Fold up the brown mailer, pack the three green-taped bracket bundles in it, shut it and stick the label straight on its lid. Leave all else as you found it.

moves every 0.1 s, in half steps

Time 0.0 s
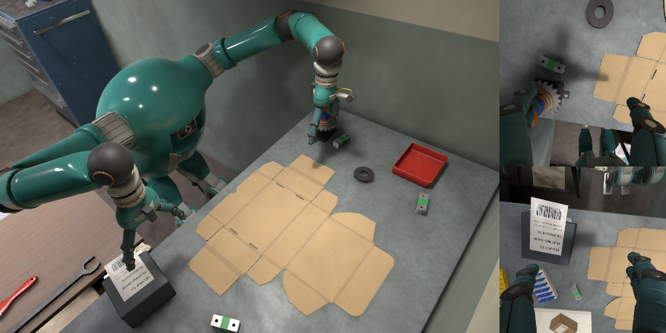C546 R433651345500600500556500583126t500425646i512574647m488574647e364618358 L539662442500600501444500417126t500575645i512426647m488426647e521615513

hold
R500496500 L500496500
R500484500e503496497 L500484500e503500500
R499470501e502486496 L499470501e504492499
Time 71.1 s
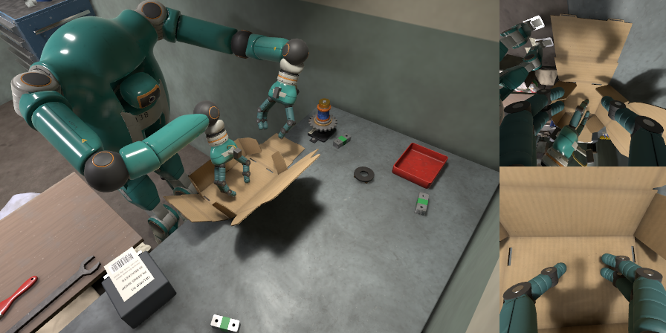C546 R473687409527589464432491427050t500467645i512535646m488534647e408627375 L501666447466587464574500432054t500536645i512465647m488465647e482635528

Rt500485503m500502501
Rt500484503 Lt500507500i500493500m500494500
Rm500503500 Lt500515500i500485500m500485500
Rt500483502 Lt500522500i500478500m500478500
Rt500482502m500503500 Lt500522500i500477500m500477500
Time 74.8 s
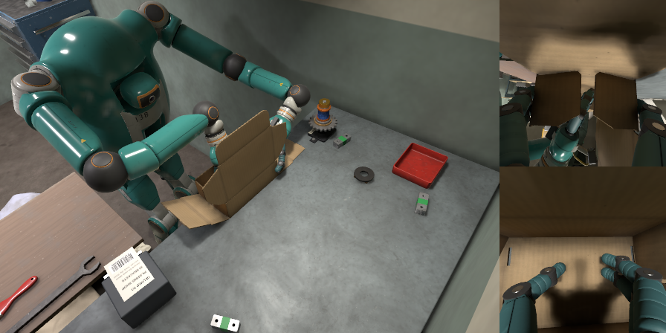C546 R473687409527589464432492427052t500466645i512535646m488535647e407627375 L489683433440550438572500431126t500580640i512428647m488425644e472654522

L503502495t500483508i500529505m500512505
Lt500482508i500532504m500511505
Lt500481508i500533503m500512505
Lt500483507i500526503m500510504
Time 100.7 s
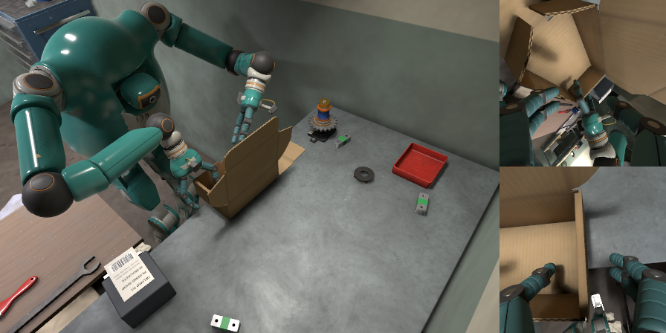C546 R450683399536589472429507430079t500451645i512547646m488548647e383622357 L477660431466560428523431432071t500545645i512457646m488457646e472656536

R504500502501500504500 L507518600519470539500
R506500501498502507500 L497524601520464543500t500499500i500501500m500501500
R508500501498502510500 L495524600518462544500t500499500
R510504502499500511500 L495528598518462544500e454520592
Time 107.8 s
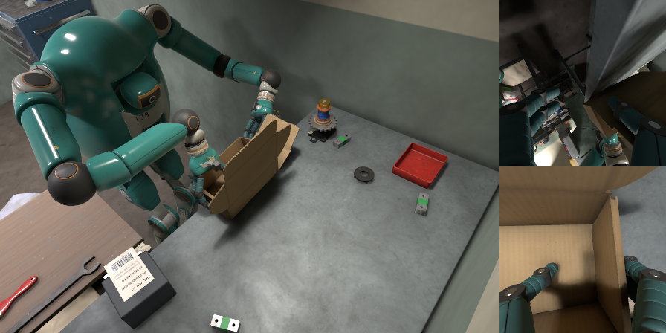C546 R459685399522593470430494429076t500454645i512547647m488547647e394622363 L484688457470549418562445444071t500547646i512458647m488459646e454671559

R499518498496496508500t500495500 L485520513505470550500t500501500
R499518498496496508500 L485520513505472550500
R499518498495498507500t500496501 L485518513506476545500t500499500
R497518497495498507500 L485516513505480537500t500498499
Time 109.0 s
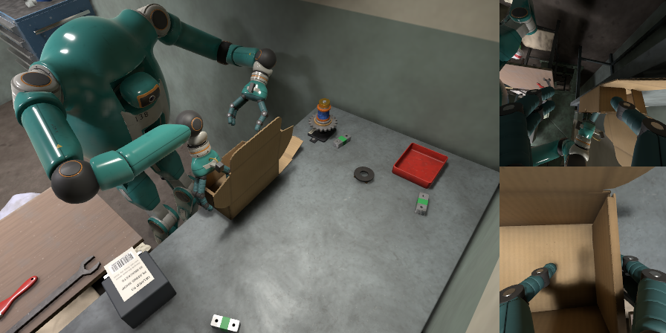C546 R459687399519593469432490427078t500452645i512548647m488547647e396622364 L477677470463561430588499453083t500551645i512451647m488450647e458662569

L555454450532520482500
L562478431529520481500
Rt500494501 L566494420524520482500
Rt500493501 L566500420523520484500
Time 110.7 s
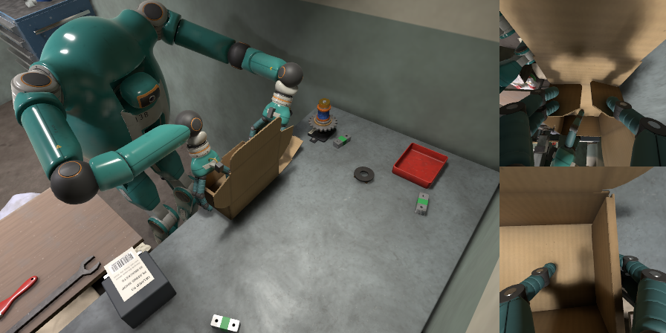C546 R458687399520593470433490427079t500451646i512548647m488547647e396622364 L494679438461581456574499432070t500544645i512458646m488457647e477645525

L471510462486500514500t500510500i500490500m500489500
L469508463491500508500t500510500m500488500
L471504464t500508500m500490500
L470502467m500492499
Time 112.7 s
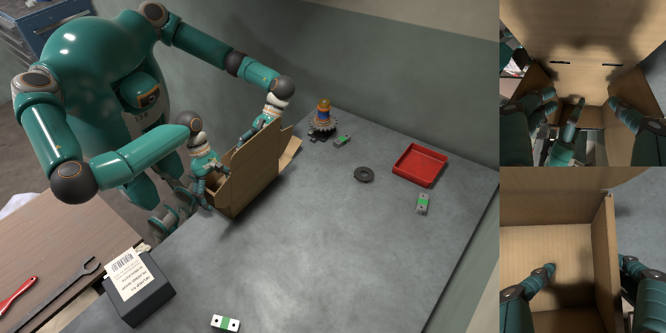C546 R458687399519593470433490427080t500450645i512548647m488547647e396622364 L485680429456575451574499433074t500546646i512454647m488455646e475648521

L546490550512500490500t500500499i500504500
L547486557515500487500t500498500
L539482569513498487500t500497500
L526480579508496491500t500491500i500508500m500508500e507496562
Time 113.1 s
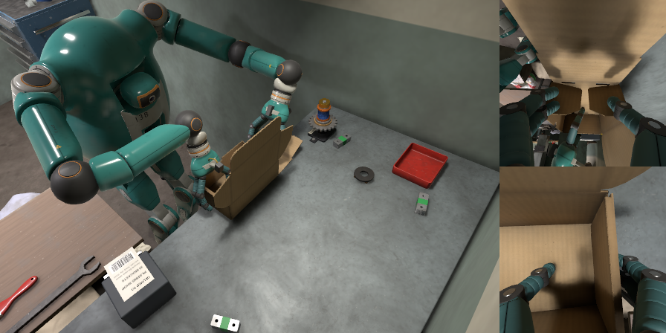C546 R458687399519593469433490427080t500450645i512548647m488547647e396622364 L494677440462582457574499433071t500545645i512457647m488458646e479643529

Rt500492500 L501488582496490501500t500498500i500501500m500500501e492524587
L472498580483482511500m500499500
L448512579471472521500
L435514575460468527500m500498500
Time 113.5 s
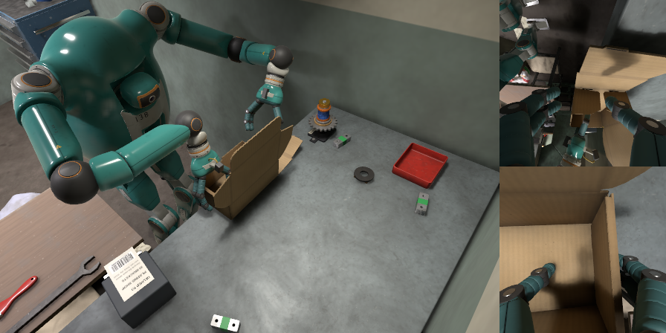C546 R458687399519593470433490427080t500451645i512548647m488547647e396622364 L489675460465575444583497444066t500542645i512459647m488459647e472652553

L435518566460470527500
L448514553467474522500e399562591
L470510533480484514500
L487506513491492508500
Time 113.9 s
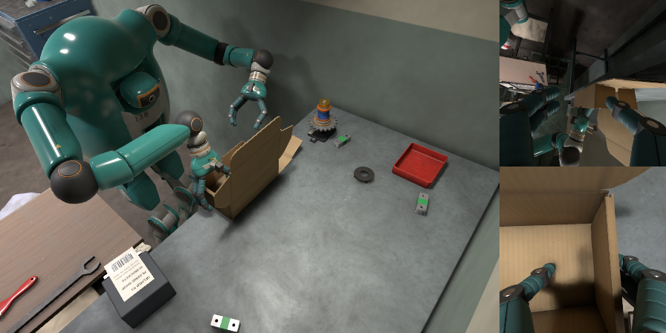C546 R458687399519593469433490427080t500451645i512548647m488547647e396622364 L477677471468554422592499461067t500543645i512459646m488458647e453665573

L498504501
L502504499
Rt500493500
hold
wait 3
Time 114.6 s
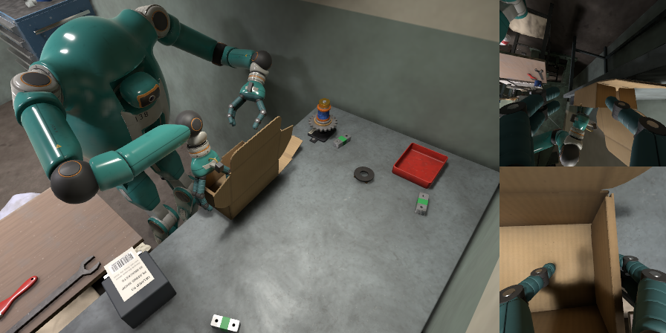C546 R458687399519593469433490427080t500451645i512548647m488547647e396622364 L477677471468553421593500462067t500543645i512459646m488458647e452666574

L503504500
hold
Rt500494501
L503502497
hold
L502506499
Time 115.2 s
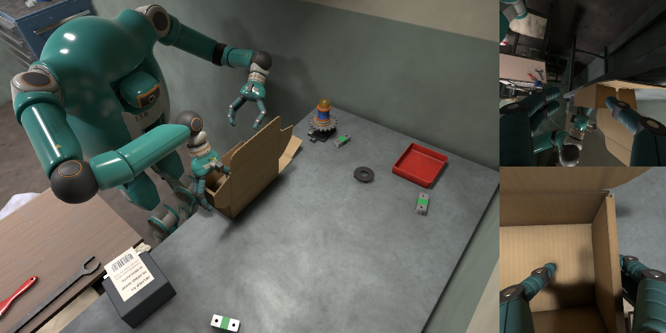C546 R458687399519593469433490427079t500451645i512548647m488547647e396622364 L477678471468553421593500462067t500543645i512459646m488458647e452666574

L496526501494502502500
R497526497 L491552502488502505500
R497528497 L490578500482498507500
L492592494481496508500
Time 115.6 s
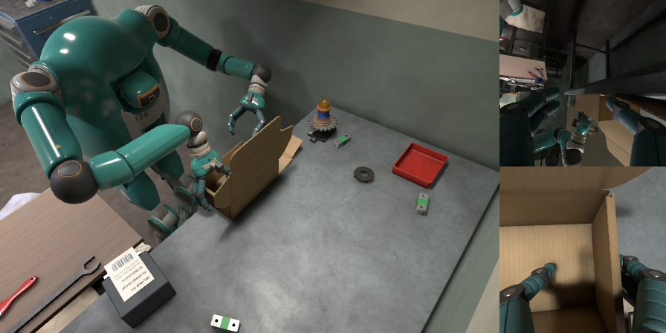C546 R458687399520593470433490427079t500451645i512548647m488547647e396622364 L475690472466543416593499462067t500543645i512459646m488458647e445671574

R497530497 L502584480485492507500
L513562466490490503500
L524532457494492502500
R497530497 L529506453497496500500
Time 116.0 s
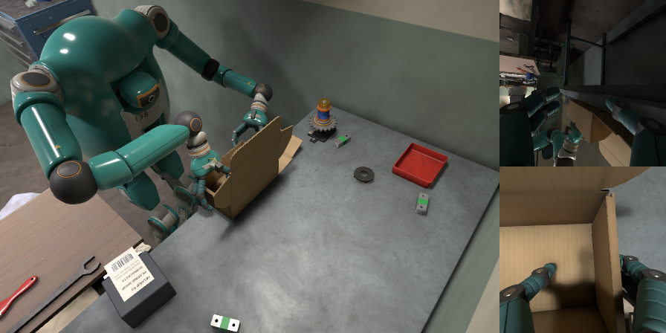C546 R458687399520593470433491427079t500452645i512548647m488547647e395622364 L477701465470536412595499467067t500543645i512459646m488458647e440678566

L525480464498498494500
L516466479497502487500e515498487
L512462493495508475500
L509464498495514465500t500497500i500503500m500504500
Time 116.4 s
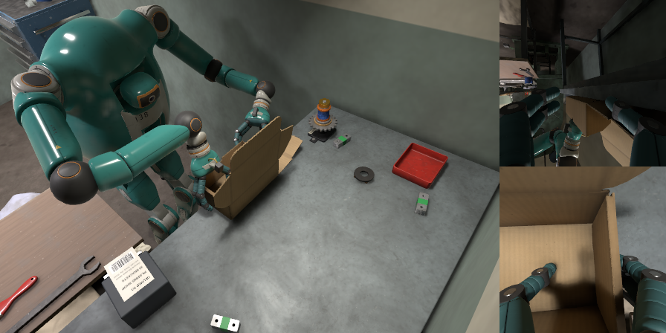C546 R459687399520593470433491427079t500452645i512548647m488547647e395622364 L481694460472537412592485464067t500543645i512459646m488458647e444677563

L510470500494518455500t500494500i500504500
L509478498493522451500t500486498i500511499m500510499
Rt500492501 L506482492495524447500t500479496i500517498m500516498
L510484487497526446500t500499500i500503500m500503500
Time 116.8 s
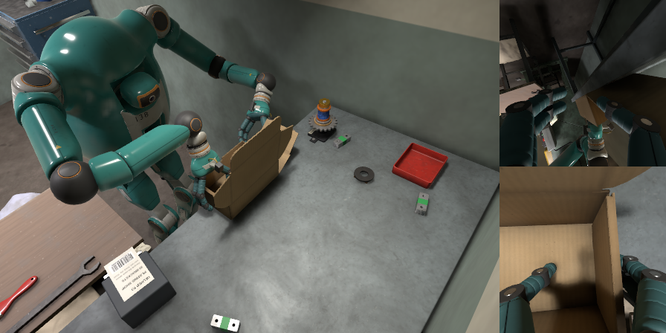C546 R459687399520593470433491427078t500452646i512548647m488547647e395622364 L482689460473544415573451451038t500526643i512471645m488470646e448674563

L509484482498528447500t500506502
Rt500492500 L509484480496528449500t500511503
L508484475499528449500t500509502
Rt500491500 L506482472501530450500t500506501i500501500m500501500
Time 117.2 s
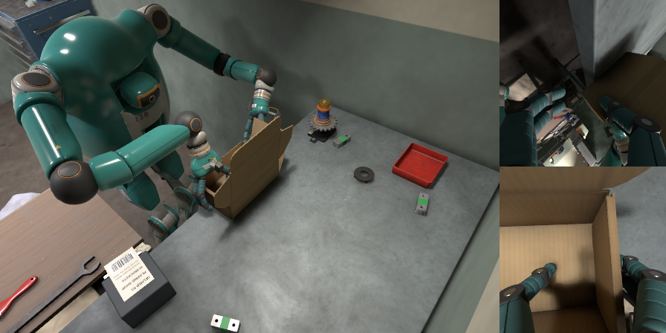C546 R459687399520593470433491427079t500452645i512548647m488547647e395622364 L483686456474553419542431441050t500533646i512467646m488466647e455670561

L508476472501530450500e531480475
L509470477500526453500
L512460483500524459500t500502500m500501500
L515454487501520463500
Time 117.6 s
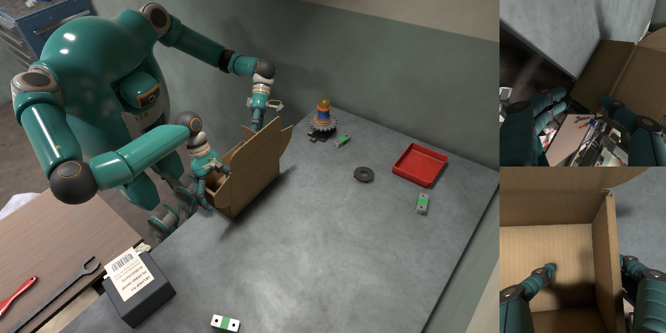C546 R459687399520593470433491427079t500451645i512548647m488547647e395622364 L485677451478562425498423437051t500536646i512468646m488467647e462665556

L516460492501514470500t500501500
L512470495501510479500t500499500
L509484498500506490500
L505494496499504496500t500501500i500498500m500498500
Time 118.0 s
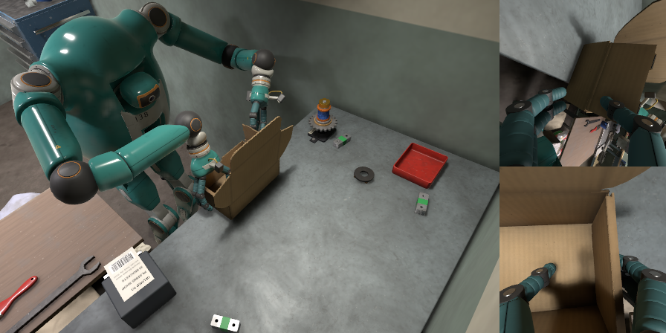C546 R459687399520593470433491427079t500451645i512548647m488547647e395622364 L487672451482565426484424437049t500534646i512468646m488468647e466660555

L506496492495506488500
L507490486491512476500t500505500i500495500m500496500
L506486479487516469500t500506500
L504486473488518466500
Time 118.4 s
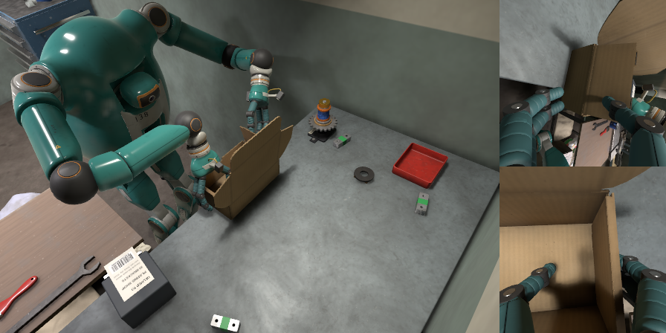C546 R459687399520593470433491427079t500451645i512548647m488547647e395622364 L488669448487563423464425445057t500538646i512464646m488464647e466660555

L495494465491512474500t500504500
L485506460499506483500t500504500i500498500m500498500
L480518460510502487500
L480524460520500483500t500501500i500501500m500501500e513496456
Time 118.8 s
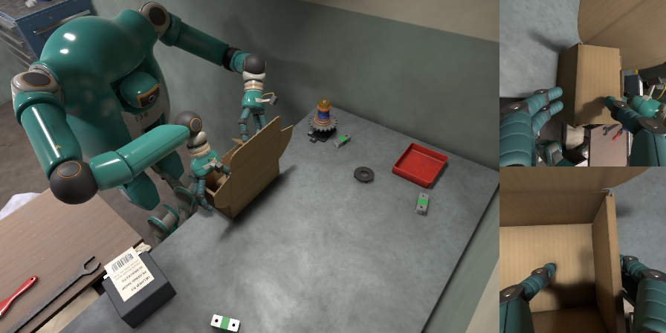C546 R459687399520593470433491427079t500451645i512548647m488547647e395622364 L484670440493566425451432445061t500541645i512462646m488463647e468660550

Rt500491501 L483530467529500476500t500499500i500501500m500501500
L488534476536500468500t500496500i500504500m500504500
L494532484539498463500t500495500i500505500m500505500
L500532490539498463500t500491500i500508500m500501500
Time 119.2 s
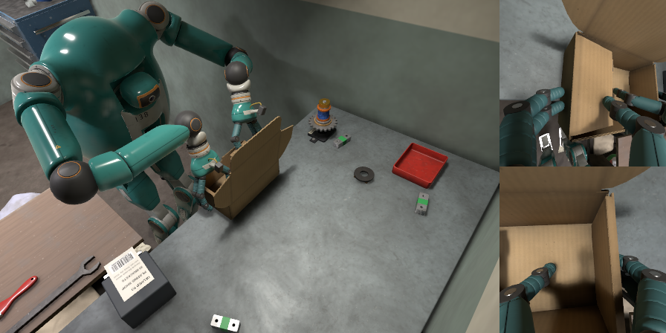C546 R458687399520593470433491427079t500451646i512548647m488547647e395622364 L482677436512583445438463431054t500537645i512466646m488466647e472655539

L502532496538498461500t500492500i500511500m500499500
L504530502536498462500t500496499i500502499m500504499
L505526503532498466500
L504522505528498471500t500496499i500501499m500508499
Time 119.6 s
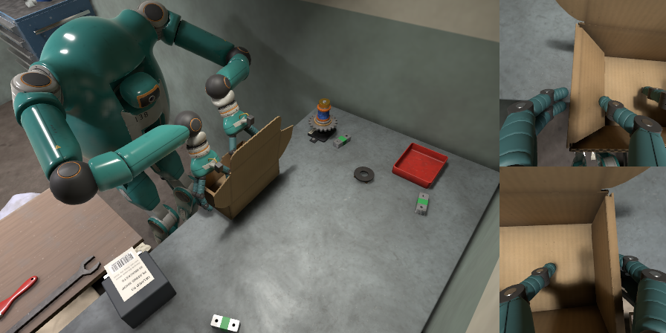C546 R458687399520593470433491427079t500451646i512548647m488547647e395622364 L483682437535587466433498426045t500532644i512471646m488469646e475650528

L501518504522500477500i500503500m500506500
L501514502518500480500t500496500e510472474
L501512502516500484500t500496500i500502500m500503500e515460474
Rt500492500 L503510503515500487500t500496500i500503500m500503500e514462476
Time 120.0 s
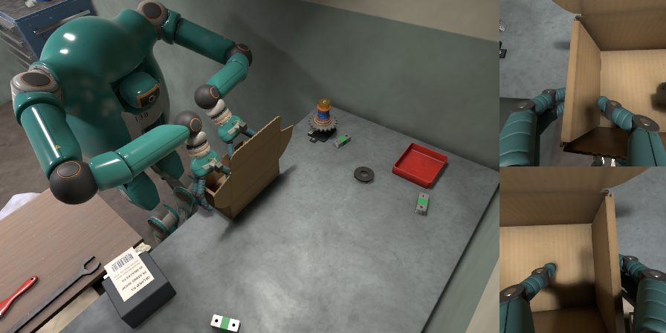C546 R458687399520593470433491427079t500451646i512548647m488547647e395622364 L482685438548585478434518427037t500528644i512474646m488474646e477644522

L501510502511500491500m500503500e510472481
L501510502508500494500t500497500i500503500m500503500e507480486
Lt500496500i500503500m500503500e505484493
L501510504
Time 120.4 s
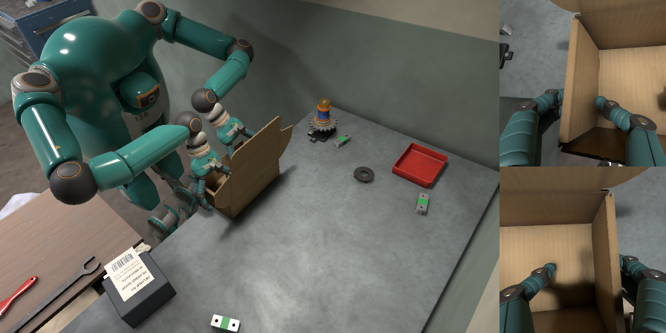C546 R458687399520593470433491427079t500451645i512548647m488547647e395622364 L483685438551584482436523427031t500526645i512478645m488478646e479639518

L503508503502502499500t500496500i500502500m500502500
L504508505i500502500m500502500
L504508505498502501500t500496499i500502500m500502500
L505508506494502505500t500495499i500502500m500502500
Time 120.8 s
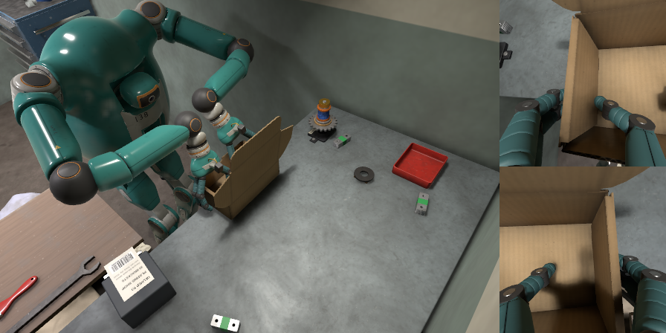C546 R458687399520593470433491427080t500451645i512548647m488547647e395622364 L483685438549585481435521427028t500525645i512480645m488480646e479638519

L506506508485502510500
L506506508480502517500
L506504508477502519500i500501500m500501500
Rt500493501 L508502506475502520500
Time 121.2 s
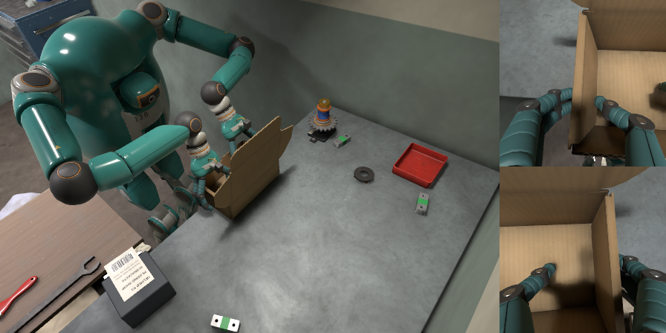C546 R458687399520593470433491427080t500451645i512548647m488547647e395622364 L483685439539586468434503425027t500525645i512481645m488481646e480641527

L507500505478502518500t500494499i500501500
L508500504481500515500t500493499i500502500m500502500
L507500502488500510500t500492498i500503499m500503499
Lt500491497i500504499m500504499
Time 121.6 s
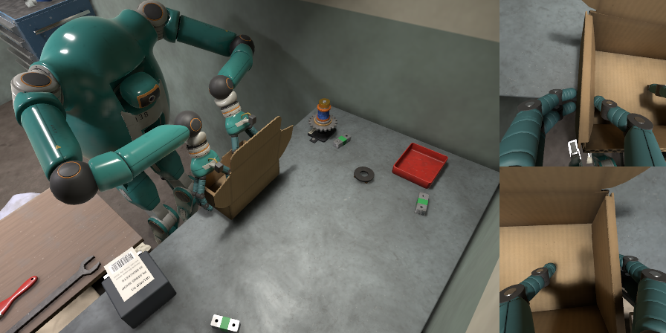C546 R459687399520593470433491427079t500451646i512548647m488547647e395622364 L483685439531586459434488426023t500523645i512483645m488483645e479643536

Lt500490497i500504499m500504499
Lt500490497i500504500m500505499
Lt500489497
Lt500488496i500505499m500506498
Lt500491497i500504498m500505498
Lt500497499i500501499m500502499
Rt500493500 Lt500501500i500499500m500499500
Lt500502500i500497500m500497500
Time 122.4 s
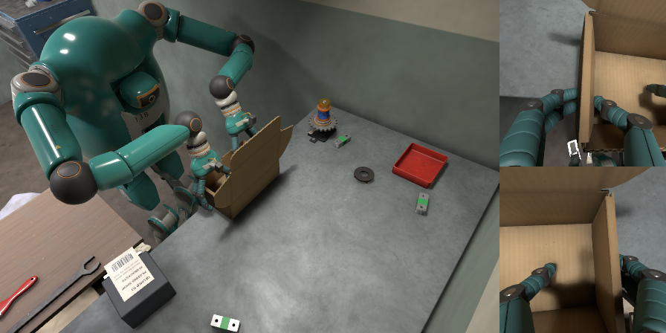C546 R459687399520593470433491427079t500451646i512548647m488547647e395622364 L483685439531585459434488426022t500524645i512485645m488484645e479643536

Lt500503499i500496500m500496500
Lt500503499i500495500m500495500
Lt500504500i500492501m500493501
Li500493501m500494501
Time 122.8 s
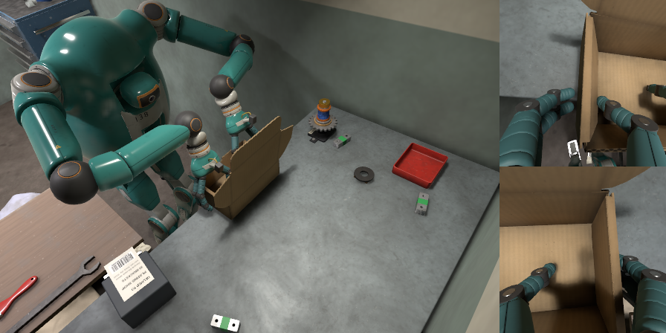C546 R459687399520593470433491427079t500451645i512548647m488547647e395622364 L483685439531585458434488426033t500529645i512479645m488478645e479643536

Lt500502501i500494501m500495501
hold
L503504497503500500500
L502504496509500495500
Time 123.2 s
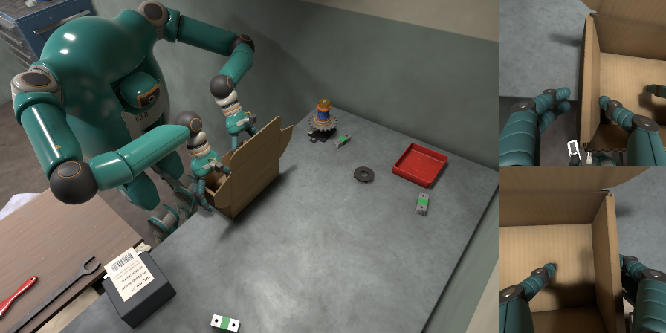C546 R459687399520593470433491427079t500451645i512548647m488547647e395622364 L483685439531586459434489426041t500532646i512474646m488474646e479643536

L499504496515500487500t500499500
L496506493522500479500t500498499
Rt500493501 L496506493529498476500t500499499i500503500m500504500
L496506493529498476500i500504501
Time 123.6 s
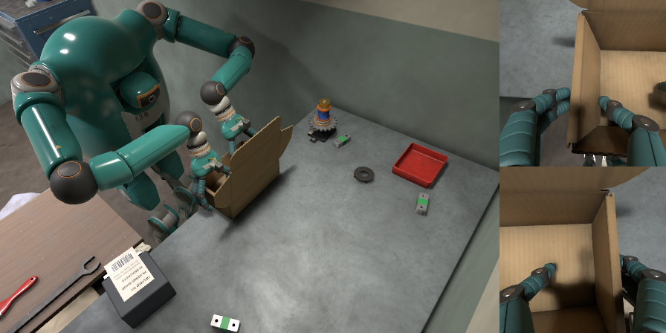C546 R459687399520593470433491427079t500451645i512548647m488547647e395622364 L483685439543586472434509425040t500531645i512474646m488474646e480640525

L495506494526500478500m500505500e500472440
L497506497517500486500t500501500i500504500m500505500e504468461
L500508500i500505499m500504500
Rt500492501 L501508504i500506499m500505500
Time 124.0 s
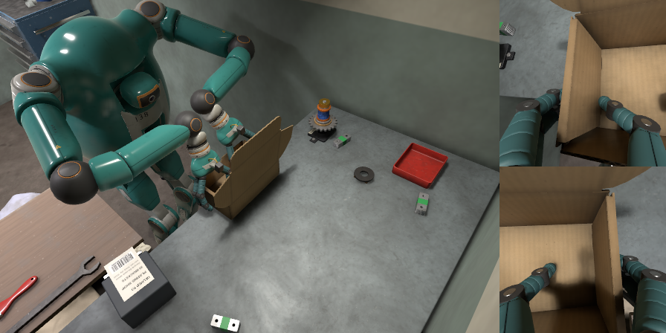C546 R459687399520593470433491427079t500452645i512548647m488547647e395622364 L483685438552584483436525427035t500532645i512479646m488480646e480635517

L501508504i500505500m500505500
L504508505500502500500m500505500
Li500499500m500505500
L502506506499502498500t500500501i500498500m500505500
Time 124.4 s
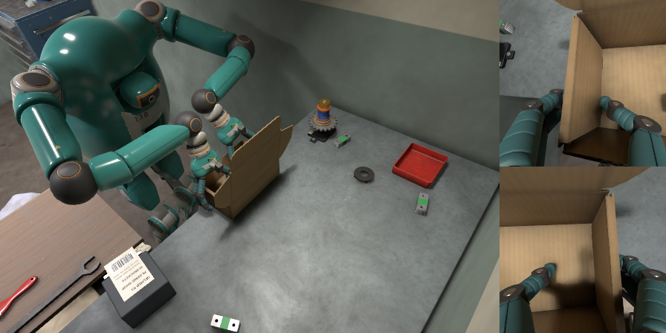C546 R459687399520593470433491427079t500451646i512548647m488547647e395622364 L483685439551584483436524427032t500533645i512482647m488485647e480635518

Lt500496500i500504499m500503499
L504508505t500484496i500513496m500510495
L504508505t500473491i500520492m500517491
L504506505497504503500t500473490i500520491m500520490
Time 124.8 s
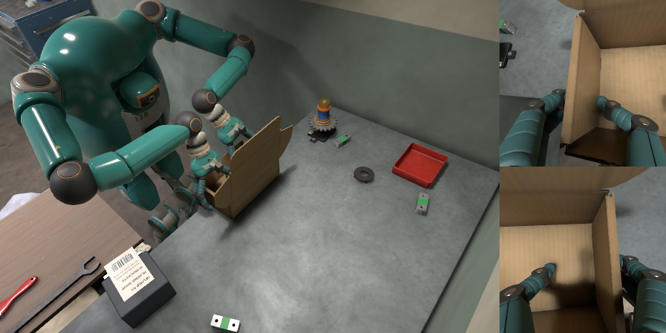C546 R459687399520593470433491427079t500452646i512548647m488547647e395622364 L483685439552584483437524426022t500527644i512486645m488489645e480635518

L501504504494504505500t500475490i500520491m500520491
L500504503488502510500t500478492i500520492m500520492
L498502501481502515500i500519492m500519491
L496502498477504519500t500487495i500518492m500519491
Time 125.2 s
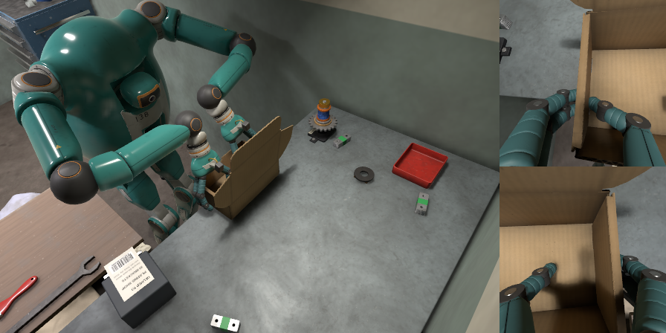C546 R459687399520593470433491427078t500452646i512548647m488547647e395622364 L484685440546585476435514425004t500515641i512494644m488495644e481636524

L495502497475504523500t500485494i500518492m500520491
Rt500491500 L495500497475502523500i500517493
L493500495478502521500t500484493i500516493
L494502492485502513500t500484493i500514493m500519490
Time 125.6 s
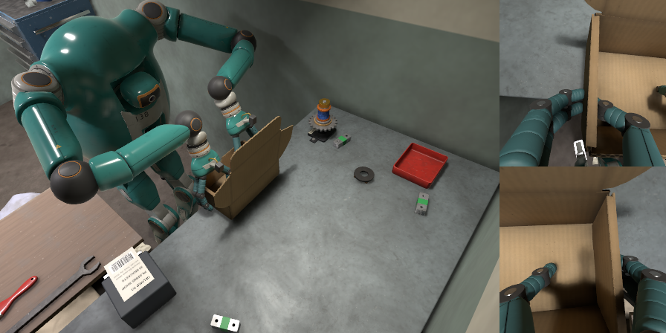C546 R459687399520593470433491427078t500452645i512548647m488547647e395622364 L485685441534586463434493425004t500517643i512496644m488495645e481638535

Rt500490500 L492502491491502508500t500486494i500512494m500518491
Lt500487495i500511495m500517492
Lt500488495i500510495m500516492
Lt500489495i500509496m500515493
Lt500490496i500508497m500514494
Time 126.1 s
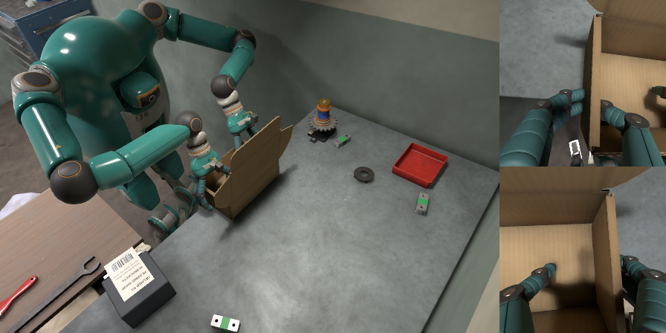C546 R459687399520593470433491427079t500452645i512548647m488547647e395622364 L485685441532586460435490425004t500517643i512496644m488495645e481639536

Lt500491497
Lt500492497i500507497
R497528497t500486500i500504499m500505499 L492502491t500493497m500513494
R495516497t500485500i500504500 Lt500494497i500506497m500510496
R493500498494500508500t500485500m500504500 Lt500495498
R493478504t500486499 Li500505498m500512495
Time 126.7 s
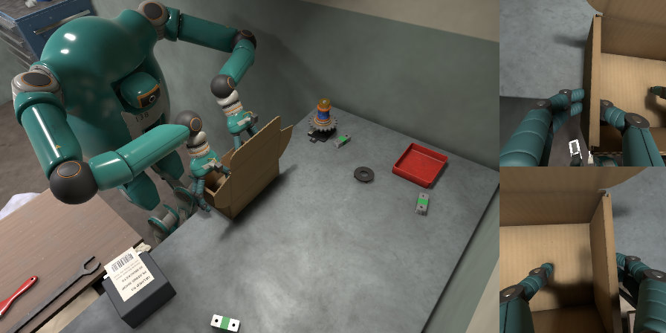C546 R458687399519593469433489427091t500443646i512551647m488551646e395622364 L484685440532586460434489425005t500517643i512496644m488495645e481639536

R491452502494498505500t500503500i500496500m500495500
R488432502494498499500t500512500m500495500 Lt500489496i500506498m500511495
R485428504495498497500i500496500m500495500 Lt500493498i500503500m500507498
R489432506499500493500i500495500m500495500
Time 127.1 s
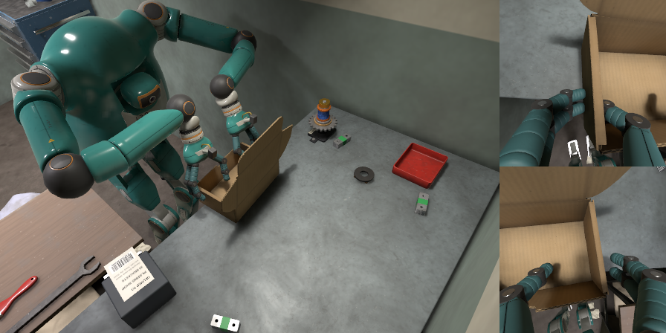C546 R456673400520592466434487426083t500448646i512548647m488548647e396615363 L484685439531586459434489426005t500519644i512497645m488497645e481639536

R500440510507504486500m500495500 Lm500506498
R521460519522508477500t500502500i500495500m500495500
R543478530539512468500t500504500i500495500m500495500 Lt500494498i500502500m500506498
R555492535549516462500t500505500i500495500m500495500 Li500501500m500505498
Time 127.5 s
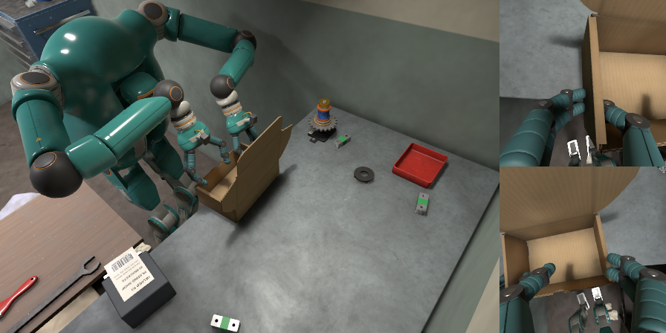C546 R460663404534592479429510430074t500451645i512543647m488542647e392613360 L484685439531586459434488426006t500520645i512497645m488497646e481639536

R559496537552518460500t500504500i500495500m500495500 Lt500495499m500504499
R560496539554516458500t500504500i500495500m500495500 Lt500496499i500499500
R561498540554516458500t500505500i500495500m500495500 Lm500503499
R561498540552516460500t500505500i500495500m500495500 Lt500497499m500502499
